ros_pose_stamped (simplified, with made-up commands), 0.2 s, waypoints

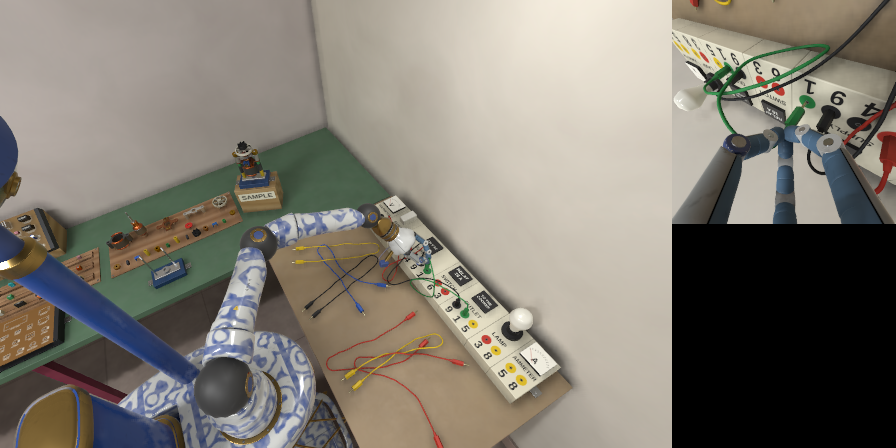R 692 139 126, 53 -50 -69, 48 84 -24, 0, tips 0 -7 146, 7 4 146, -6 6 147. Base. Camera 233 -305 1052, 24 60 -76, 88 -47 -10
pose: {position: {x: 0.6922, y: 0.1394, z: 0.1265}, orientation: {x: 0.190, y: 0.898, z: -0.208, w: 0.337}}
gripper: {position: 0.0000}
thumb: {thumb_x: 0.0000, thumb_y: -0.0068, thumb_z: 0.1459}
index: {index_x: 0.0074, index_y: 0.0038, index_z: 0.1463}
middle: {middle_x: -0.0060, middle_y: 0.0058, middle_z: 0.1475}
base: {forward: 0.0000, left: 0.0000, turn_left: 0.000}

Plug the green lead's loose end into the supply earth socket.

pose: {position: {x: 0.6911, y: 0.1384, z: 0.1253}, orientation: {x: 0.192, y: 0.895, z: -0.206, w: 0.345}}
gripper: {position: 0.0007}
thumb: {thumb_x: 0.0000, thumb_y: -0.0042, thumb_z: 0.1447}
index: {index_x: 0.0030, index_y: 0.0018, index_z: 0.1440}
middle: {middle_x: -0.0009, middle_y: -0.0001, middle_z: 0.1435}
base: {forward: 0.0000, left: -0.0005, turn_left: 0.000}
